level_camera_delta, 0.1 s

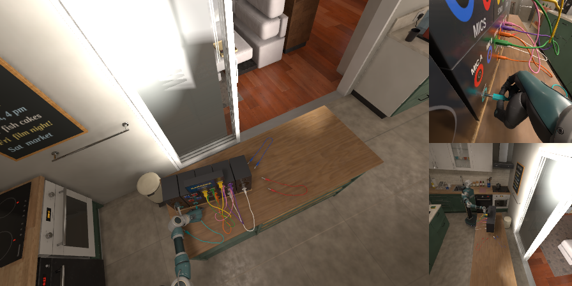R -303 1316 312, -7 87 48, 99 2 12, 2, tips 16 34 106, 19 57 109, 7 45 62, -11 43 56, -22 42 50. Base. Camera 2213, -12 84 53, 99 14 0

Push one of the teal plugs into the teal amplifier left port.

R500500501500500500498t503513493i503486491m500500500r500500500l500500500 B500500500
